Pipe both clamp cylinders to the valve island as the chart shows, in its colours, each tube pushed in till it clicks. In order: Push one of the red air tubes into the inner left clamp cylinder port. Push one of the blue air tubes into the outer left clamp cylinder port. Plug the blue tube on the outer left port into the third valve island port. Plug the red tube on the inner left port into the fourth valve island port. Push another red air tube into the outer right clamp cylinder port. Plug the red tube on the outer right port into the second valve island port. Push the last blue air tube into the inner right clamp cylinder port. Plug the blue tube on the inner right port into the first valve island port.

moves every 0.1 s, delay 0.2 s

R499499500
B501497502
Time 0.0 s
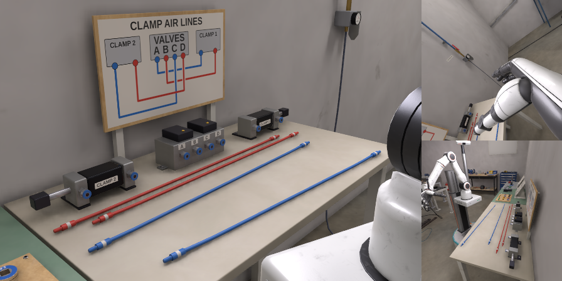C520 R651536479433521571574510567136t521485675i530648677m506649678r482650673l460647646e600457375

B505490507
B510479514
R500501502 B515469521
B519461528
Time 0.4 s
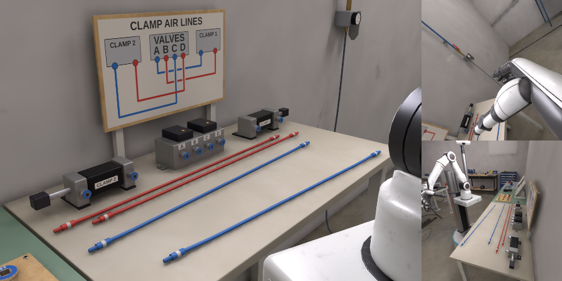C520 R651536482432521570573510568136t521484675i530648677m506649678r482650673l460647646e601457377

B523454533
B526448536
B528443539
B529442541
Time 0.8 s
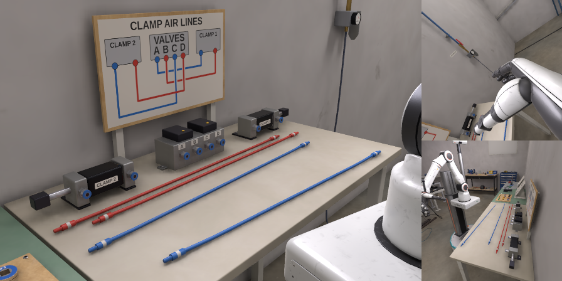C520 R651536504426521564566510574136t521484675i530648677m506649678r482650673l460647646e609457393

B530442542
B528445540
B526448537
B524452534
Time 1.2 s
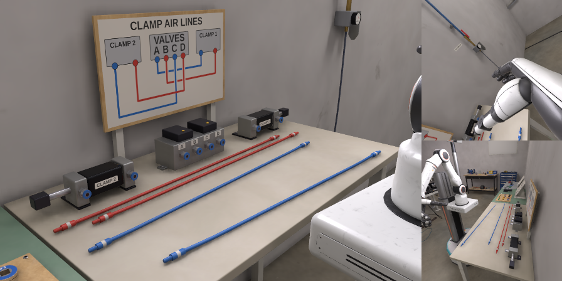C520 R647537536418521554557510582136t521484675i530648677m506649678r482650673l460647646e620457420

B520460528
B515468522
B510477516
B506487510
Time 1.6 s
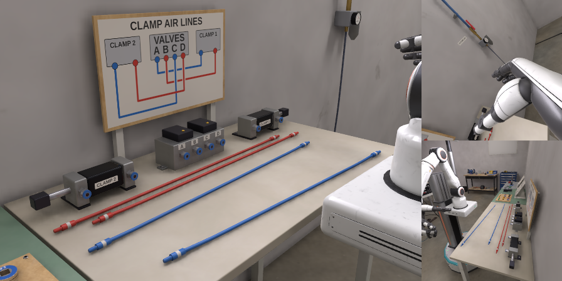C520 R641537559414521545548510587136t521484675i530648677m506649678r482650673l460647646e626457443

hold
hold
hold
hold
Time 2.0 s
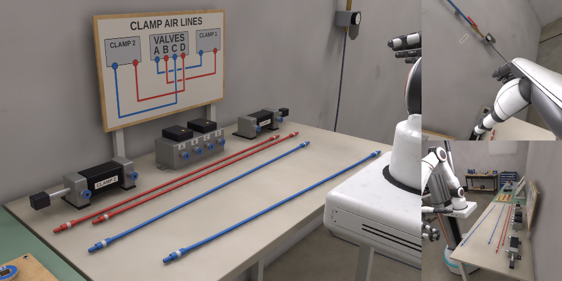C520 R640536565412521543546510588136t521484675i530648677m506649678r482650673l460647646e627457450

hold
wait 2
Rm500499500
Ri498500500m500483501r500491501l500499501
Ri495500500m501438481r500454496l502475509
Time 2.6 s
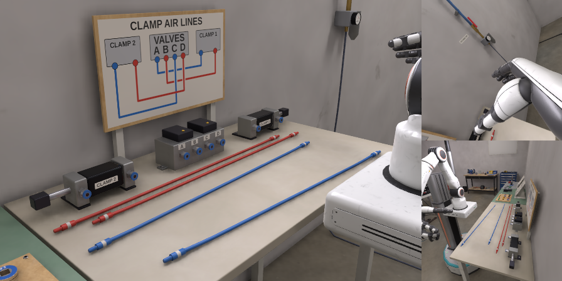C520 R640536565413521544546510588136t521484675i530648677m506649678r482650673l460647646e628457450

Ri493500499m502419447r502414462l507431500
Ri494500499m503439436r503424433l510412463
Rm502476454r503461430l507441435
Rr501492460l502480443
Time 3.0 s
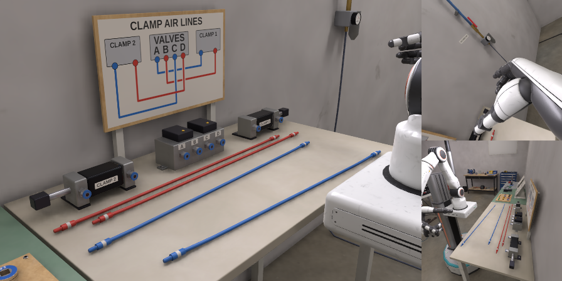C520 R640536565413521544546510588105t521484675i524648676m507573642r484577652l465595653e628457450

Rm500499491r501499487l500500473
Rm500500494r500500497l501500496
Rr500500498l501500497
hold
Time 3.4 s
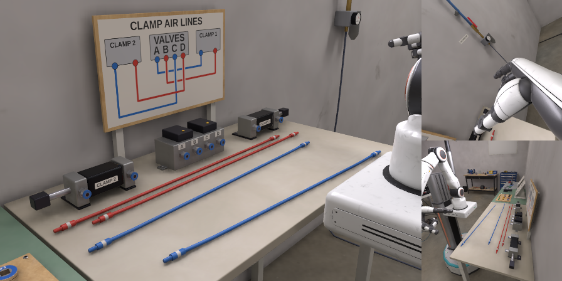C520 R640536565413521544546510588099t521484675i522648676m509562608r486557596l469555587e628457450

R498500499499499500500t500504501i500488502r500500499
R496500499497496501500t500510501i500483502
R494501498494493501500t500511501i500483501
R491502497491491501500t500513500i500487500
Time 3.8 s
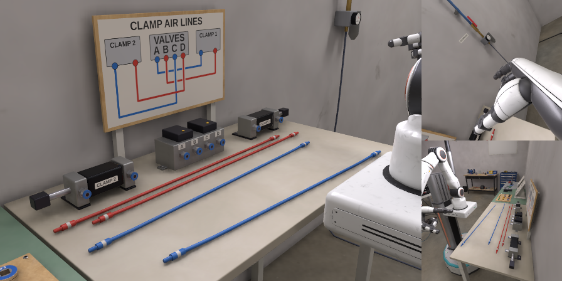C520 R639537564412522542545511589093t522487676i522641677m509562606r486557594l470555585e628457450

R489503495490489501500t500512500i500487500
R486504494488487501500t500512500i500486500
R483505493487487500500t500513500i500487496
R480505492487487499500t500512500i500488488
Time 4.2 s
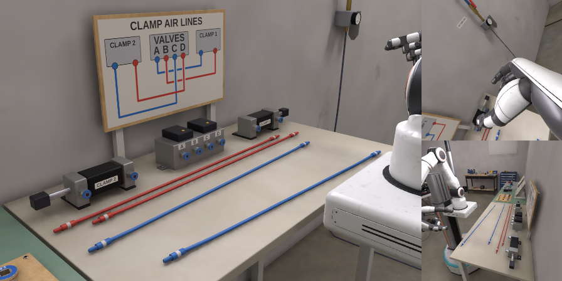C520 R635538562406525525531525592067t522503676i522621678m509562606r486557594l470555585e629458452

R479506491487487498500t500511500i501488480
R476506489487488497500t500509496i502489484
R474506488487488496500t500510489i502490491
R471507487487487495500t501510482i502490498
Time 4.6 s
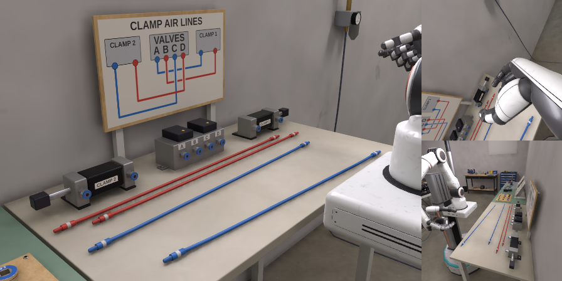C520 R627541557404529502515543589043t522518676i523603661m509562606r486557594l470555585e629459455

R469509486487487495500t500507486i500494500
R467509485487488494500t501508489i500495500
R465509484488488492500t501511495i500496500
R462509482489488491500t502510497
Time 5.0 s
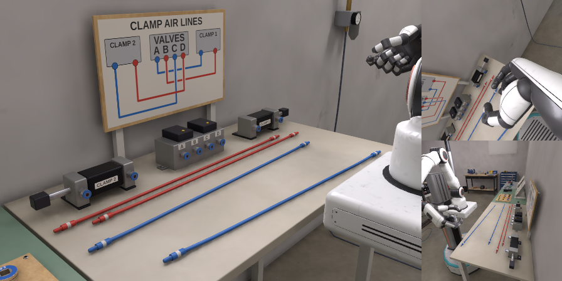C520 R614545550408534479504560580026t523530659i524593657m509562605r486557594l470555585e626459457

R460508480489488490500t501507499
R458508479490489489500
R456508478491489488500
R454507477491489488500t500502500
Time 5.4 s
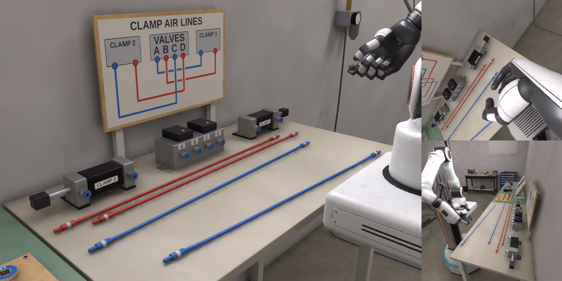C520 R598550540419540458501573569013t524541655i525590657m509562605r486557594l470555585e619458456

R453507477493489488500
R453508476495490487500t500499500
R453508475496490487500t500500499i500497499m500500499r500500499l500501499
R453507475497491487500i500499500m500500501r500501500
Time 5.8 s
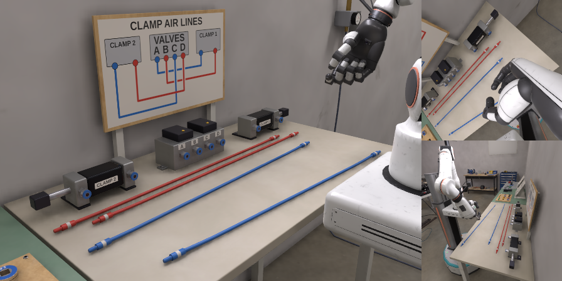C520 R579554529435548441505580560011t524543655i525590657m509562605r486557594l470555585e610455453

R453507475498491487500t500502500m500500501
R452508474499491487500r500500501l501500500
R452508474501492487500
R453507474502492488500
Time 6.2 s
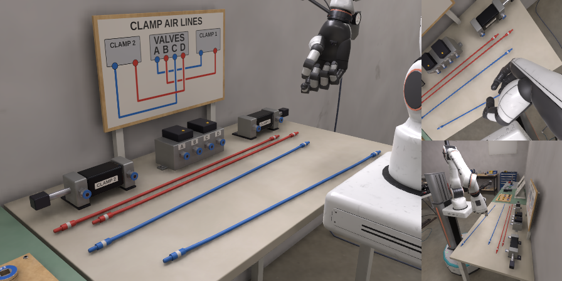C520 R560558518455557431514580558010t524544654i525589657m509561606r486557594l469556584e603454448

R453507473503492489500
R453508473504492489500
R453508473504492490500
R455508474505492491500
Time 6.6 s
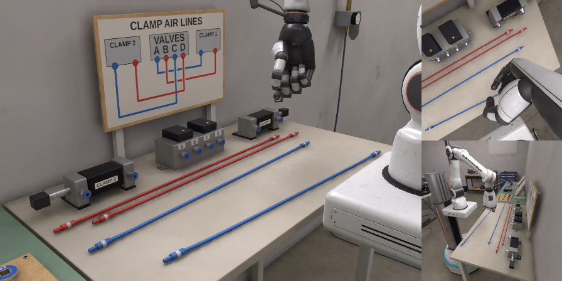C520 R540563506476567429521575563010t524544655i525589657m509561606r486557594l470556584e597454445

R454508474507491491500
R454508473508491492500
R454509472508491493500
R455509472509491494500
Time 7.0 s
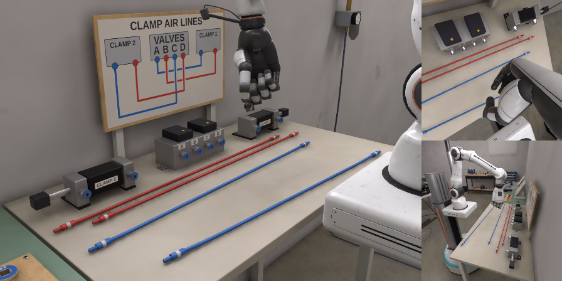C520 R520567494497576435523564573010t524544655i525589657m509561606r486557594l470556584e589455445

R454509472510491495500
R455510471510491496500
R456511471511490497500
R456511471512489499500
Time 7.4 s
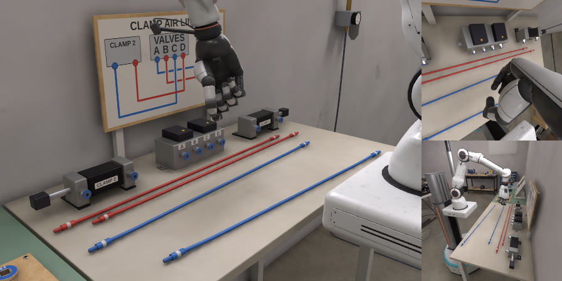C520 R500572482514584448518550585010t524544655i525589657m509561606r486557594l470556584e576458444

R457511472512488500500
R459512473512487501500
R462513474512487502500
R466512476511487504500
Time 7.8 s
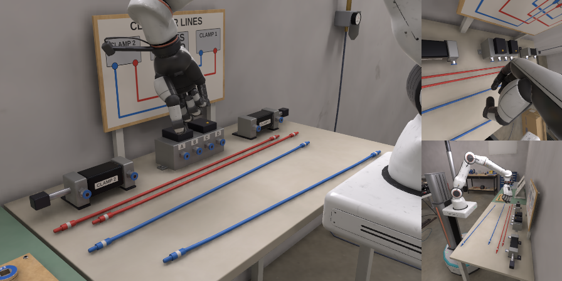C520 R481577470525591468503533595010t524544655i525589657m509561606r486557594l470556584e563463439

R469512478510487506500
R473512481510486507500
R477513483509486507500
R480514485508486508500
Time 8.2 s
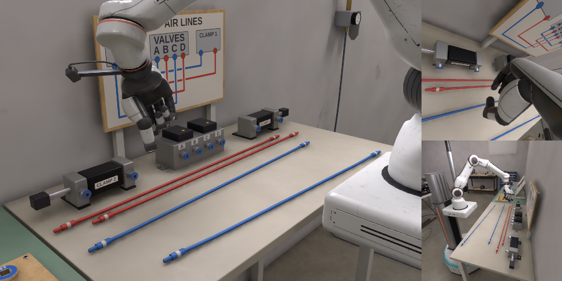C520 R465583460524596489482516597010t524544655i525589657m509561606r486557594l470556584e553469432

R483513488507486509500
R487513490506485509500
R489514492505484509500
R491514493504485509500
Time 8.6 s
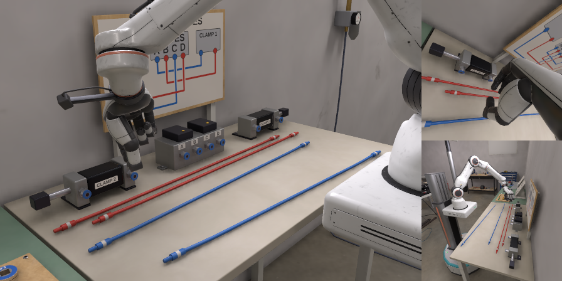C520 R455590454514599506460501591010t524544655i525589657m509561606r486557594l470556584e551470426

R491514493503486509500
R492514494502486509500
R494513495501487508500
R495512497500489507500
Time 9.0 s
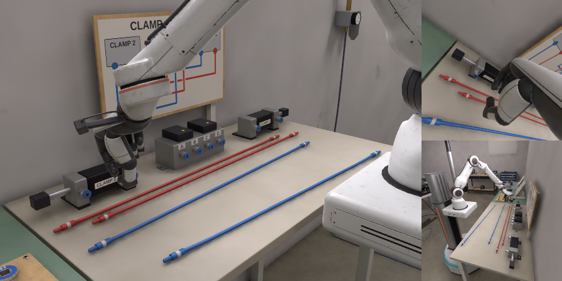C520 R449596450500599513440489579010t524544655i525589657m509561606r486557594l470556584e552470424

R496510499499492505500
R498510499499493504500
R499507500499495503500
hold
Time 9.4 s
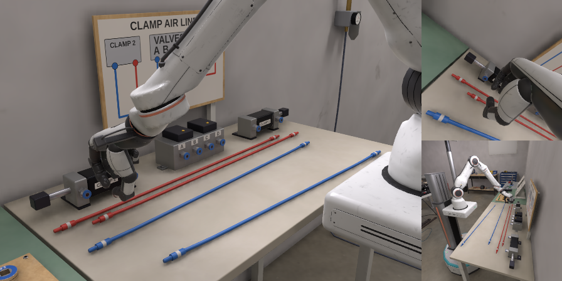C520 R445602448490599513429484569010t524544655i525589657m509561606r486557594l470556584e551470425

R502500502500500501500
hold
hold
R501507502
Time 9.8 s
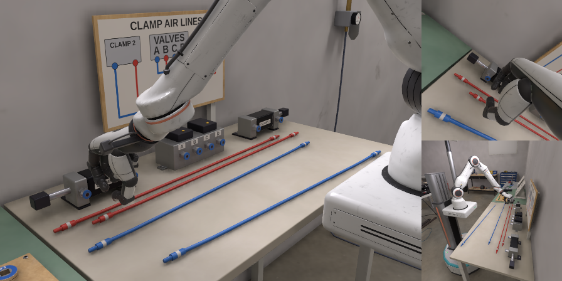C520 R445604448488598512428483567010t524544655i525589657m509561606r486557594l470556584e551470425

R502515503500501500500
R502519504
R502518503500501501500
R502517502
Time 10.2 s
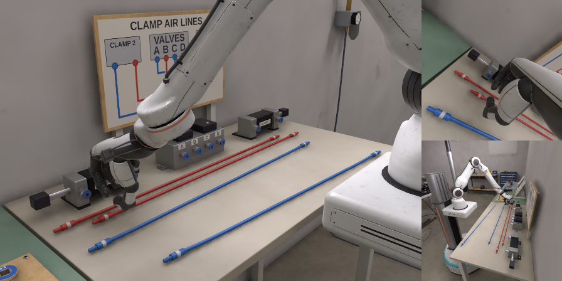C520 R445608449488599512428483567010t524544655i525589657m509561606r486557594l470556584e549472425

R501515501
R501510501
R502507500
hold
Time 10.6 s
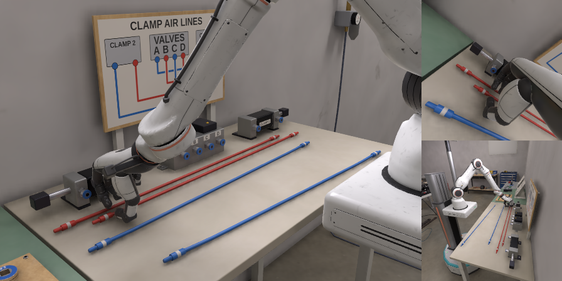C520 R445616450488598512429483568010t524544655i525589657m509561606r486557594l470556584e544476426

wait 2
R501501500t501504501i501494500
hold
Ri501494499
R501501501500501500500t500502500i500494499
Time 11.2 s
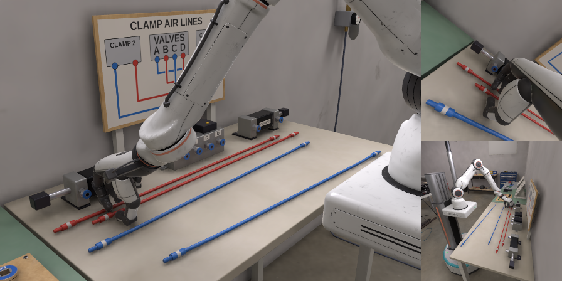C520 R445617449487598512429483568008t524545654i525588657m509561606r486557594l470556584e543477426

Rt500502500i500495500
Rt500502500i501495500
Rt500503501i501495500
Rt500503501i501495500
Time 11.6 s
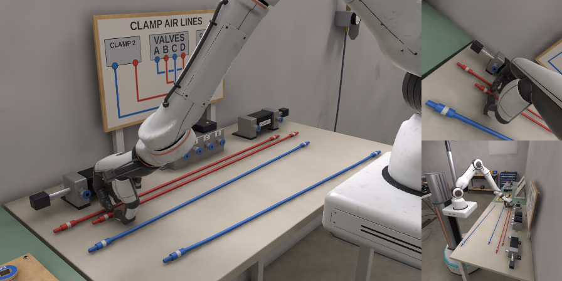C520 R445617450488599512429483568000t525550654i526581657m509561606r486557594l470556584e543477426

Rt500504501i500495500
Rt500499500i500500499
Rt501508496i502491495m500500498r500500498l500500499
Rt502517491i503483489m500499495r500500496l500500496
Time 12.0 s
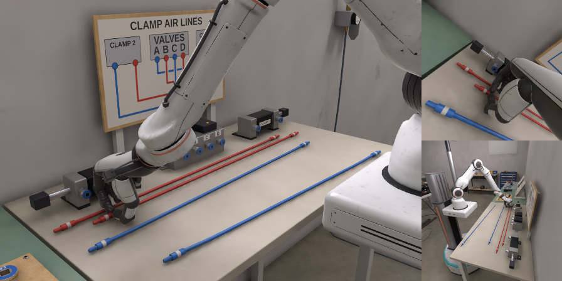C520 R445617450487598512429483569000t525552655i527577658m509561606r486557594l470556584e543477426

Rt503523488i504477485r500500496l501500496
Rm500500495r500500496l501501496
Rm500500495r500500496l501501496
R502499500r500500496
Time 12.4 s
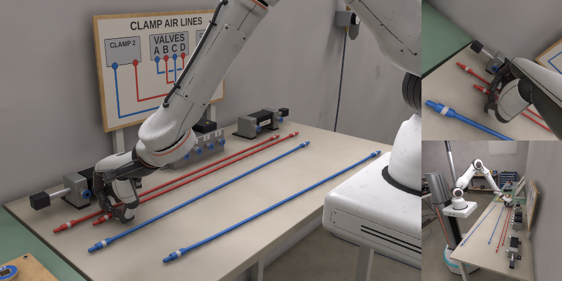C520 R445617450487598512429483568000t525554654i528575657m509561601r486557591l470556581e543478426

Rt504522488i504478486m500500496r500501496l500501497
Rm500500496r500501496l500501497
Rm500500496r500501496l500501497
Rt504523487m500501496r500501496l500501497
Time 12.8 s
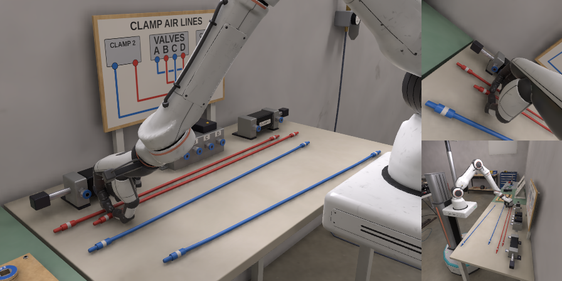C520 R445617450488598512429483569000t524554654i527575657m509561596r486557586l470557577e543477426

R502495500500501500500
R503487500500503501500m500502498r499502498l500501498
R503479500499507501500t504519490i504481488m500502498r499502498
R504474500499510502500t503515492i503484491m500501497r499502497l500501498
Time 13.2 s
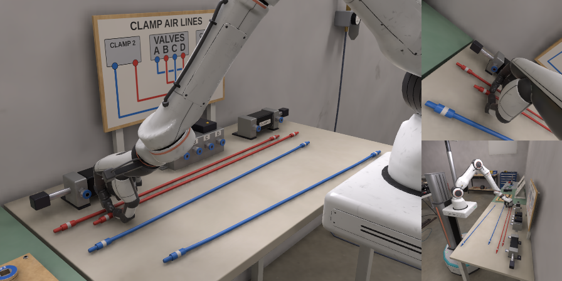C520 R446616450488599512430483569000t523554655i527575657m509562591r486558581l469559573e543477426

R505476500499513502500t503513493i503486492m500501497
R507481500498516503500t502512494i502488493m500501500r500502499l501500500
R508486500498517503500t501509496i500490495m500500503r500501502l501499502
R510488501498517503500t501510495i500490494m500499505r500499504l501498504
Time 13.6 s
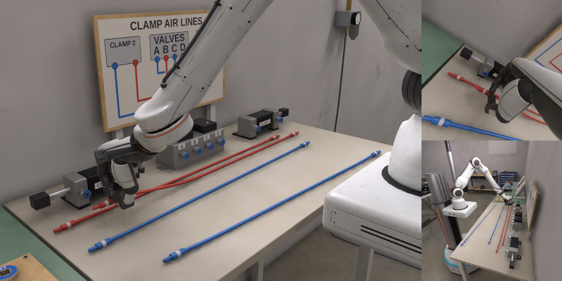C520 R447607450486598512441482579000t524553655i528575658m509564588r486560578l469560571e548473424

R512491501498517503500t502508496i502492495m500498505r500498505l501498504
R513493501498517503500t502505498i501495497m500499506r500498505l501498504
R514494501497517503500m500499506r500499505l501499504
R513496501497517503500m500500505l501499504
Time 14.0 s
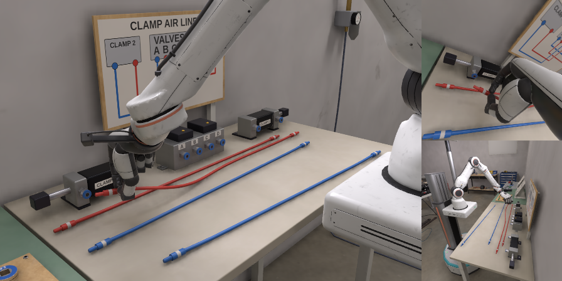C520 R451602450484598512464482592000t524553655i528575658m509563592r486559582l469558575e549472422

R513497502497518502500r500500503
R513499502497518501500m500500502
R513499502496517501500l500500501
R513500503496517501500
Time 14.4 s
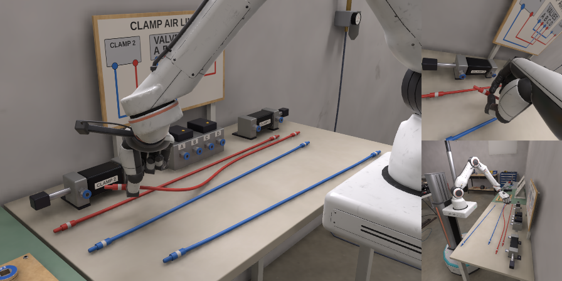C520 R456600451482598512491486599000t523553655i527575658m509562599r486558588l470556579e550472421

R512500504496517501500m500500501r500499501
R513501505496517501500
R512501506496517501500
R512502508496517499500
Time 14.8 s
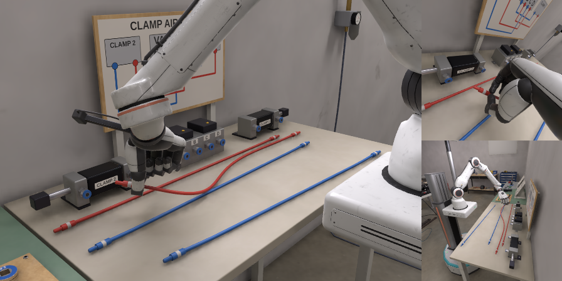C520 R462601452483598511517492598000t523553655i527575658m509562600r486558589l469556580e548473421

R509503509496516498500
R508504510496516497500
R507504510495516496500
R506505510495515496500
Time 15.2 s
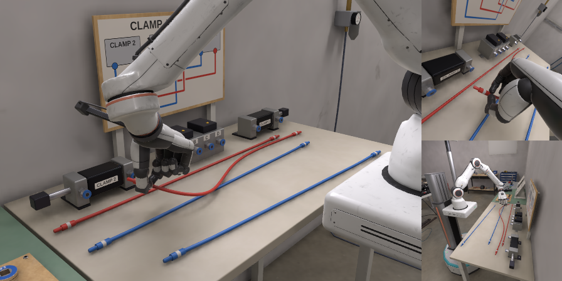C520 R466602455486599509542498591000t523553656i527575658m509562600r486558589l470556580e546475423

R503506512496514496500
R502506512497512497500
R499506512498510498500
R497505512498508498500
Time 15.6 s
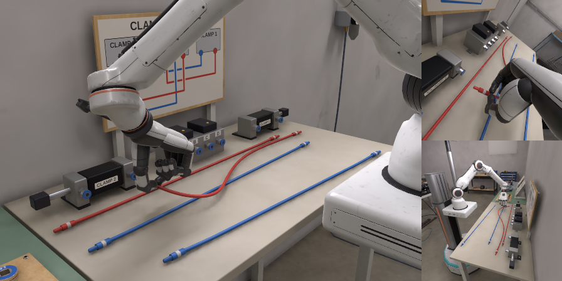C520 R469605460493600505562500578000t523553656i527575658m509562600r486557589l470556580e540481428

R495505511499505499500
R495503509500502500500
R497502506
hold
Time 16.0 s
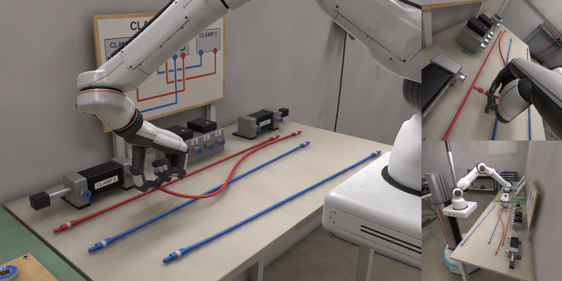C520 R467607465497600503572500570000t523553656i527575658m509562600r486557589l470556580e535487432

Rm500500499r500501499
Rl501500499
Rr500500498
Rm500500499
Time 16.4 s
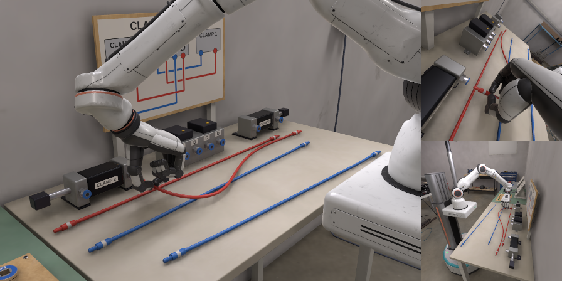C520 R466608466497600503572500570000t523553656i527575658m509562600r486558589l470556580e534488432

hold
R502498500
hold
R502498500
hold
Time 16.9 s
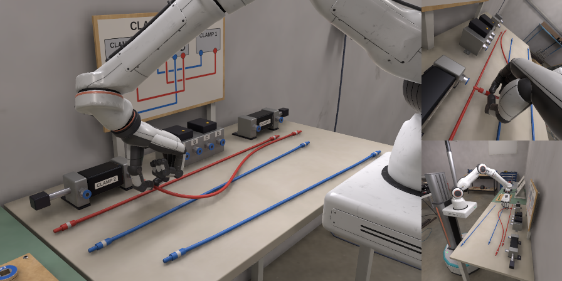C520 R466608466497600503572500570000t523553656i527575658m509562599r486558588l470556579e534488432

hold
R500499503
R498500507
R498500508
R499500507
R500499505
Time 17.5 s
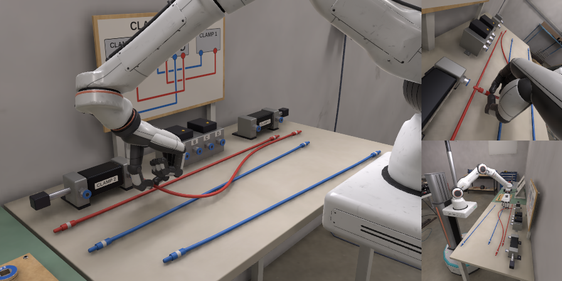C520 R466608467497600503572500570000t523553656i527575658m509562599r486558588l470556579e534488433

hold
R501499500
hold
hold
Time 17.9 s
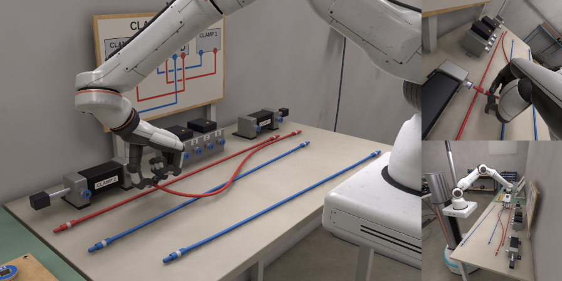C520 R465608470497600503572500570000t523553656i527575658m509562599r486558588l470556579e533489434

hold
R500499501
R498499502
R498499502
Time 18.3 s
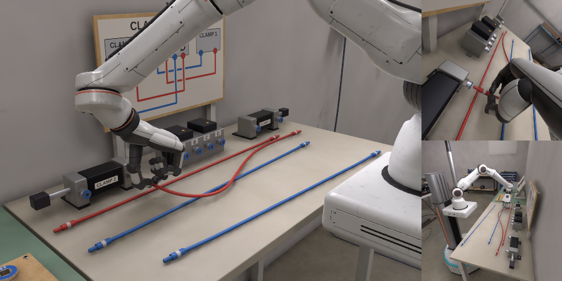C520 R465608469497600503572500570000t523553656i527575658m509562599r486558588l470556579e533489434

R499499502
R500499502
R500499502
R499499502
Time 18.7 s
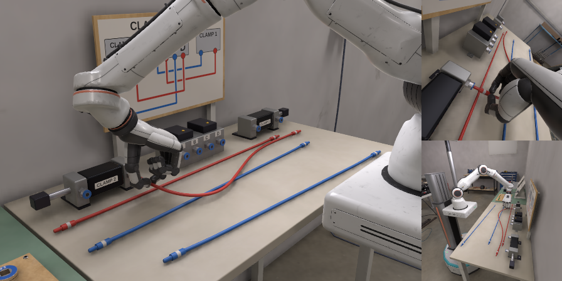C520 R464608470497600503572500570000t523553656i527575658m509562599r486558588l470556579e533490434

R499499502
hold
hold
R499497500498503498500
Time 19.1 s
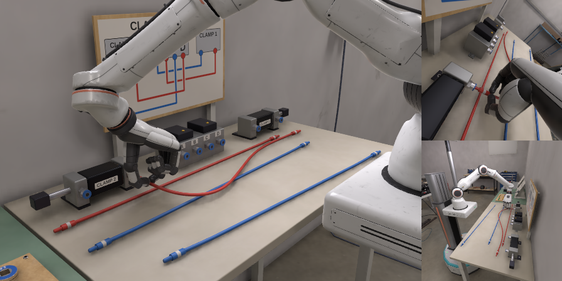C520 R463608471497600503572500570000t523553656i527575658m509562599r486558588l470556579e532491435

R496496500496506497500
R495498502497504498500
R495499505
R495498507r499500501
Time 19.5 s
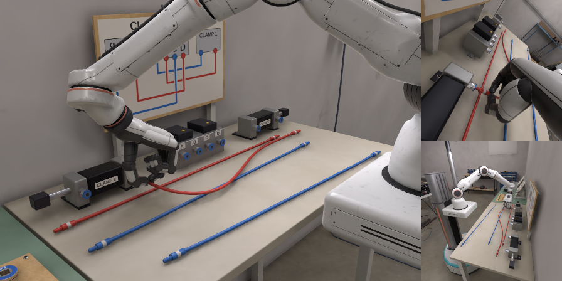C520 R462608471500600500575500566000t523553656i527575658m509562599r486558588l470556579e531493436

R494498507m500500501l500500501
R494498508
R493498509i501494497r500500501
R493498508m500500501
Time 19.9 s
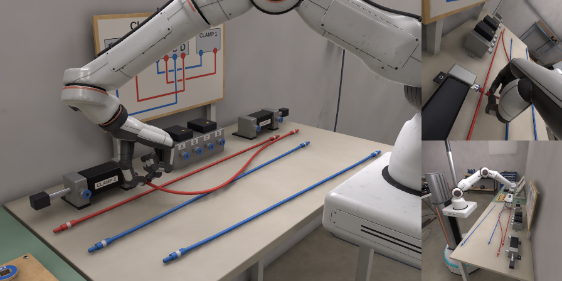C520 R460608472501600499575500566000t521553655i527575658m509562599r486558588l470556580e529496437

hold
R496498505
Rt508507497
hold
